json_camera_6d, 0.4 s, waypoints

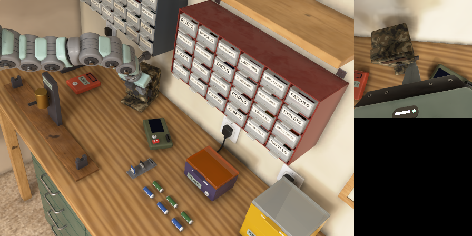R -137 -107 1476, 14 35 93, 87 41 -28, 0. Camera 1052, 12 -72 -68
{"arm": {"position": [-0.137, -0.107, 1.476], "rotation": [0.480, -0.843, 0.245, 0.866, 0.411, -0.284], "gripper": 0.000}}

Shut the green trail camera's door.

{"arm": {"position": [-0.154, -0.127, 1.427], "rotation": [0.479, -0.840, 0.255, 0.867, 0.407, -0.288], "gripper": 0.052}}
